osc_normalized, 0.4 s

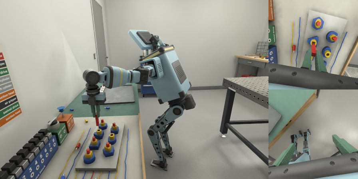R 307 -303 331, 0 0 -100, 0 -100 0, 110. L 103 850 153, 0 0 -100, -89 -45 0, 12. Base. Camera -424 1340 528, 48 -81 -33, -87 -49 -4

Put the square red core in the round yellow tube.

[0.000, 0.000, 0.000, 0.000, 0.000, 0.000, -1.00, -0.011, 0.011, -0.018, 0.001, -0.001, 0.007, 1.00, 0.000, 0.000, 0.000]
